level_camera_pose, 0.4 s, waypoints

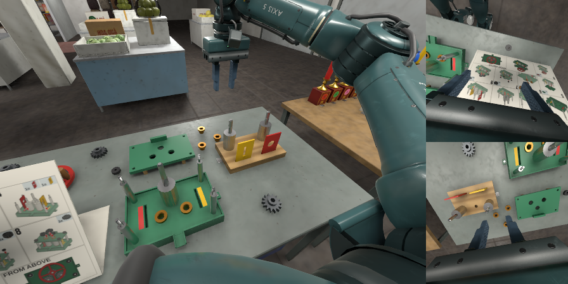R 32 193 476, -1 100 2, -94 0 -35, 38. L -378 244 63, -1 100 -1, -94 -1 -35, 110. Base. Head -21 41. Camera 1314, 0 66 75, 100 0 0
R508548369499600502406500465038 L406561266499600499406499465110 B500500500 E500500

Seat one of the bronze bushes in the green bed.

R516566379499600503406500465038
